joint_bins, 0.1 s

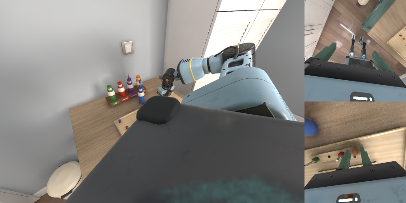R joints 55 101 -69 102 -93 51 30, 317 -622 917, 18 -8 -98, -41 -91 0, 30. L joints 125 32 -68 110 120 -113 87, 341 132 1274, 0 0 -100, 0 -100 0, 110. Torso joints 491. Base. Head -60 42. Camera 91 -73 1421, 37 -64 -67, -87 -50 0

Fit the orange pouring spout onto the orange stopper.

128 128 128 128 128 128 128 0 128 128 128 128 128 128 128 255 128 128 128 128 128 128
